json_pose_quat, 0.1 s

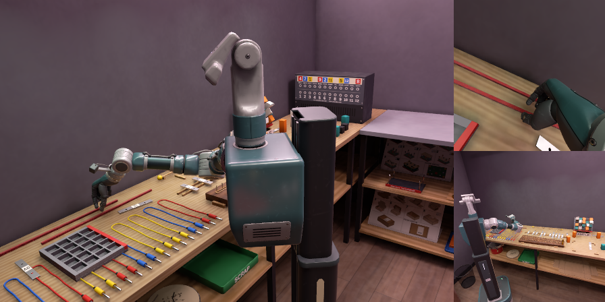R 610 -441 41, 18 22 -96, 76 -65 -1, 8, tips 15 30 125, 15 63 125, 6 43 74, -10 40 66, -21 39 59. Base. Camera 99 782 670, 1 -94 -34, -100 1 -6
{"arm": {"position": [0.610, -0.441, 0.041], "rotation": [0.064, -0.900, -0.411, -0.130], "gripper": 0.008, "thumb": [0.015, 0.030, 0.125], "index": [0.015, 0.063, 0.125], "middle": [0.006, 0.043, 0.074], "ring": [-0.010, 0.040, 0.066], "little": [-0.021, 0.039, 0.059]}, "base": [0.000, 0.000, 0.000]}

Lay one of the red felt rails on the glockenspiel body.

{"arm": {"position": [0.610, -0.442, 0.022], "thumb": [0.015, 0.030, 0.124], "index": [0.016, 0.063, 0.125], "middle": [0.006, 0.043, 0.075], "ring": [-0.010, 0.040, 0.067]}}
